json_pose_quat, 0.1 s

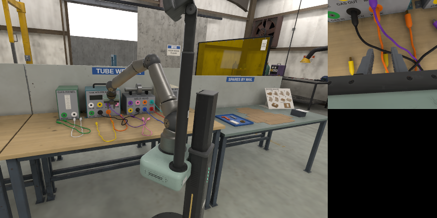R 659 -133 129, 42 -34 -84, -64 -77 0, 34. Base. Camera -348 832 530, 46 -84 -28, -87 -49 5
{"arm": {"position": [0.659, -0.133, 0.129], "rotation": [0.095, 0.902, -0.326, 0.265], "gripper": 0.034}, "base": [0.000, 0.000, 0.000]}

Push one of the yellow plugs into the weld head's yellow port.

{"arm": {"position": [0.635, -0.117, 0.096], "rotation": [0.103, 0.896, -0.334, 0.274]}}
